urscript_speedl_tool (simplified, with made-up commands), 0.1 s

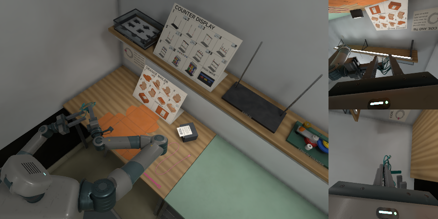R -341 1166 782, -38 0 92, 0 100 0, 5. L -400 1252 779, 89 -27 37, -39 0 92, 40. Base. Camera 2308, 9 82 57, 99 -11 0

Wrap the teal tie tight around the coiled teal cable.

right: speedl(in_tool([0.000, 0.000, 0.000, 0.00, 0.00, 0.00]), a=5)
right: rq_move(255)
left: speedl(in_tool([0.000, 0.000, 0.000, 0.00, 0.00, 0.00]), a=5)
left: rq_move(176)
set_base([0.000, 0.000, 0.00])
